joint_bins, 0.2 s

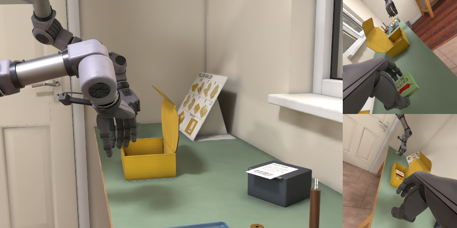R joints -14 8 116 52 -89 -72, 316 -168 946, 2 15 -99, 17 97 15, 35, tips 15 22 124, 23 72 125, 5 72 125, -13 72 122, -34 73 109. L joints -22 53 87 95 -52 -93, 297 491 888, 12 6 -99, -41 91 1, 52, tips 15 -13 125, 24 -84 126, 5 -76 126, -12 -42 58, -27 -39 53. Torso joints 725. Base. Camera 444 -1125 1180, 2 99 -16, 100 -2 -1

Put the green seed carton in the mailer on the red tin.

128 128 128 128 128 128 94 128 128 128 128 128 128 128 128 128 128 128 128 128 128 128 117 142 141 137 138 135 98 128 128 128 128 129 128 128 128 128 128 127 127 128 127 127 128 128 128 128
